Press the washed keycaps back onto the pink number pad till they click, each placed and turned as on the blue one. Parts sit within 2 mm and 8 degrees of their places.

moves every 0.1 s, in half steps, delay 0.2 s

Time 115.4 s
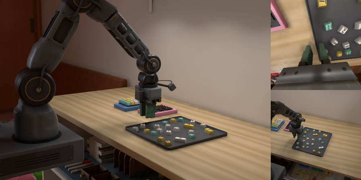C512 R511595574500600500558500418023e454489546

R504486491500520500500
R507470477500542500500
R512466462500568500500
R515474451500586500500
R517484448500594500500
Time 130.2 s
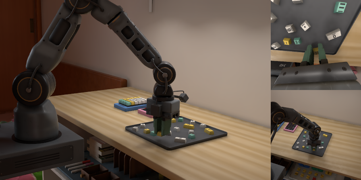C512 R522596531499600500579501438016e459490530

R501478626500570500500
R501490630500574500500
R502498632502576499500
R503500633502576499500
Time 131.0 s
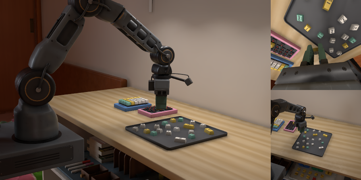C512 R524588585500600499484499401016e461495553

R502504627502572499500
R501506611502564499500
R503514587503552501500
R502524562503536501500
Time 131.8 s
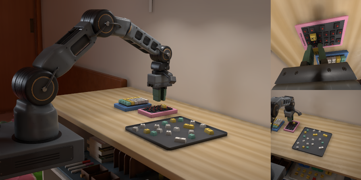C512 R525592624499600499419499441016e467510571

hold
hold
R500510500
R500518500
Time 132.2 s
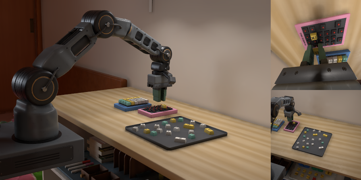C512 R525592624499600499419499442016e467510571

R500522500
R500520500
hold
hold
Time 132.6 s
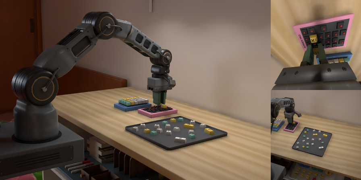C512 R525596624499600499419499442016e468512572

R500508500500500500492
R500514500500500500492
R500518500500500500492
R498520501
hold
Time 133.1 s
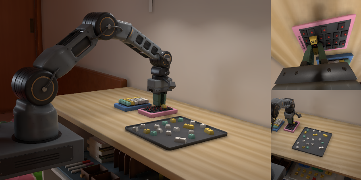C512 R525597624499600500419499442017e468512572

hold
R498510501
R498502501
hold
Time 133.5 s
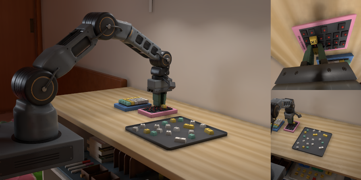C512 R525597624500600500418500442016e468512572

R498500501
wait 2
R498500501500500500510
R498500501501500502508
hold
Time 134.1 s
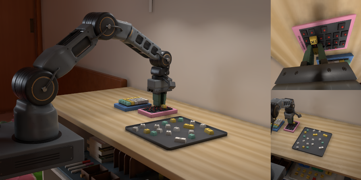C512 R525597624500600499419500442016e468512572

hold
R500500500
hold
R500488500
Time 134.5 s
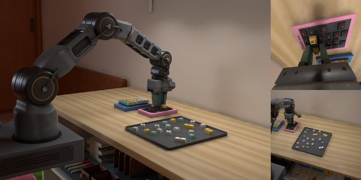C512 R524597624499600500419499442024e468512572

R500466500
R503454489499488498500
R507462473499472498500
R512478451500450500500
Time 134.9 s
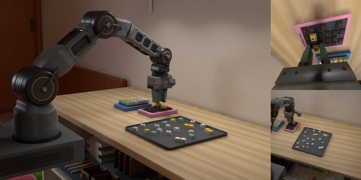C512 R525592624499600500419499441024e467511572

R518492429500428500500
R520498416500416500500
R520500413500412500500
R521500415500410500500
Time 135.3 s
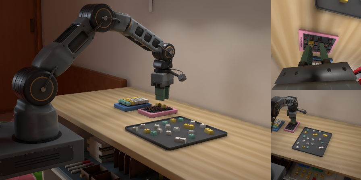C512 R527589612500600500452500413024e466505565

R520502413498410501500
R519512419498416501500
R517526427499424498500
R513534443499440498500
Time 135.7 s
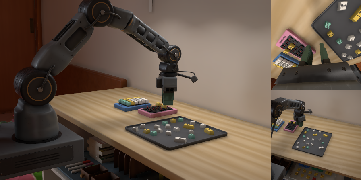C512 R532589591499600500523500403024e467500555

R509534460498456501500
R505524478498476501500
R504512491500490500500
hold
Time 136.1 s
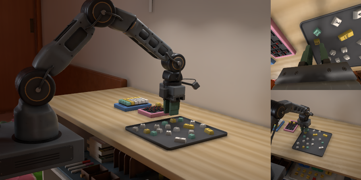C512 R534596582499600500554500416024e469500552

hold
R500512500
R500524500
R500526500
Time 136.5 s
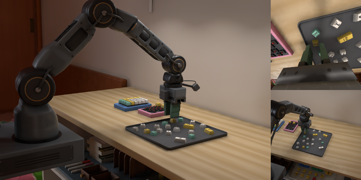C512 R534597581499600500555500417024e470501552

R498520501
R498512501
R500504500
hold
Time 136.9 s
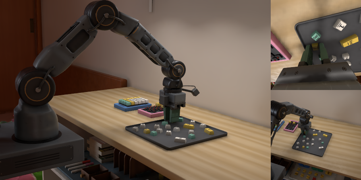C512 R534602581499600500555500417024e471503552

hold
R500500500500500500497
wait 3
R500500500500500500497
hold
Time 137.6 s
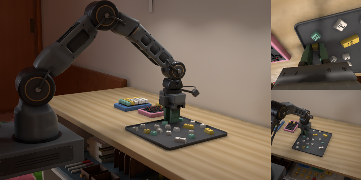C512 R534602581499600500555500417021e472503552

R500500500500500500497
hold
R500500500500500500497
hold
R500486500
R500464500
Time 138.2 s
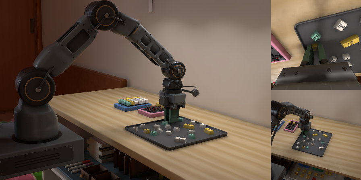C512 R534602581499600500555500417017e472503552

R499452510500510500500
R495458526500528500500
R489464548500550500500
R484466570500572500500
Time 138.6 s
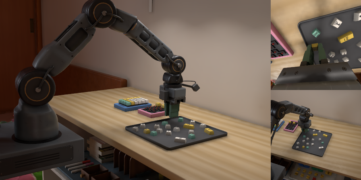C512 R534596582499600500553500415017e469500552

R480476584500586500500
R479490585500590500500
R480498584500590500500
R482500583500588500500
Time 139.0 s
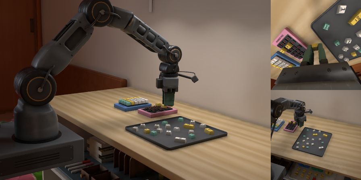C512 R531589596500600500506500400017e466500557

R483504580501584502500
R484506570503576501500
R486512555502560499500
R490522538500542500500
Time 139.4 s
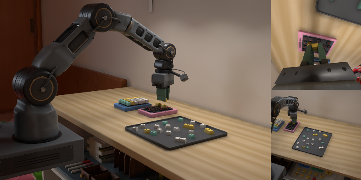C512 R527589614499600499443499418017e467506566

R496522524500524500500
hold
hold
R500500500500500500500
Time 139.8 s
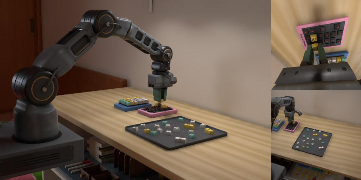C512 R525593624499600499419499441017e467510571

R500502500
hold
R502504499
R502512499
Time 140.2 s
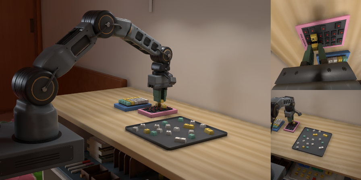C512 R525593624499600499419499442017e467510571

R502518499
R500518500
R500512500
hold
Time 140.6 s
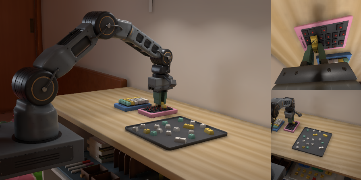C512 R525596624499600499419499442017e468511572

hold
R501502502500502500507
hold
hold
hold
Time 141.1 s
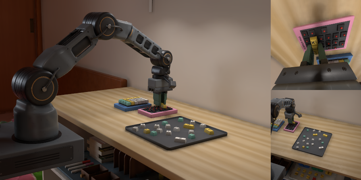C512 R525597624499600499418499442017e468512572

hold
R500500500
R499496498
R499490498500498500500
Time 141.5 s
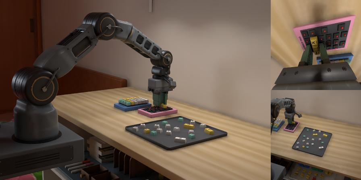C512 R525597624499600499418499442024e468512572

R500484500
R500486500
hold
hold
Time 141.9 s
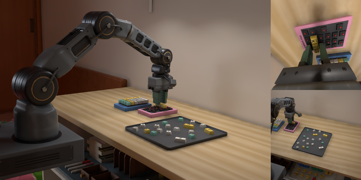C512 R525594624499600499419499442024e468511572

hold
R500500500500500500476
hold
hold
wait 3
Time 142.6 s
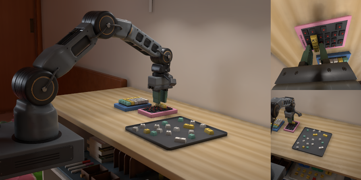C512 R525594624499600499419499442018e468511571

hold
hold
R502500496
R507502491
